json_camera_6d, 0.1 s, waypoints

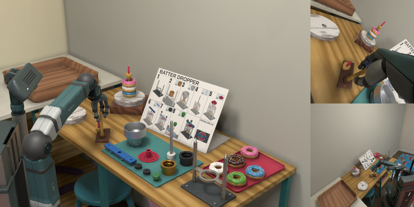R -239 58 1926, 0 91 42, 39 -39 83, 26, tips 15 26 124, 21 66 125, 4 68 125. Base. Camera 971, -1 -91 -42
{"arm": {"position": [-0.239, 0.058, 1.926], "rotation": [-0.920, -0.160, 0.357, 0.391, -0.388, 0.835], "gripper": 0.026, "thumb": [0.015, 0.026, 0.124], "index": [0.021, 0.066, 0.125], "middle": [0.004, 0.068, 0.125]}, "base": [0.000, 0.000, 0.000]}

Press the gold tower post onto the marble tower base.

{"arm": {"position": [-0.239, 0.082, 1.937], "rotation": [-0.920, -0.154, 0.359, 0.391, -0.384, 0.837], "gripper": 0.025, "thumb": [0.015, 0.027, 0.125], "index": [0.021, 0.067, 0.125], "middle": [0.004, 0.068, 0.125]}, "base": [0.000, 0.000, 0.000]}
